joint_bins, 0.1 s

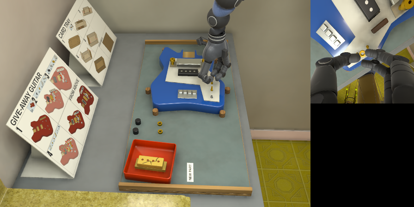R joints 128 44 -126 117 -70 19 -84, 678 -274 97, -1 1 -100, -47 -89 0, 5, tips 0 -16 159, 15 16 161, -15 8 158. Torso joints 548. Base. Camera 490 762 911, 29 -68 -67, -93 -35 -5

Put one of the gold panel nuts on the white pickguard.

128 130 127 129 128 127 124 0 128 128 128 128 128 128 128 128 128 128 128 128 128
